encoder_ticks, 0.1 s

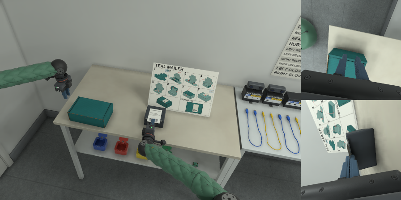R joints 95 64 -115 119 -16 -54 20, 846 -342 878, 99 4 -10, -10 0 -100, 0. L joints 102 40 -97 90 99 -90 -41, 860 207 942, 0 0 -100, 100 0 0, 22. Torso joints 519. Base. Camera -26 -479 1891, 71 13 -69, 22 -97 5
3125,2780,739,3400,1861,1438,2278,0,3204,2506,940,3077,3171,1025,1587,22,519,0,0,2048

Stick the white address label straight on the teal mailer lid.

3125,2780,738,3399,1866,1439,2277,0,3204,2506,940,3075,3171,1025,1586,22,518,0,0,2048
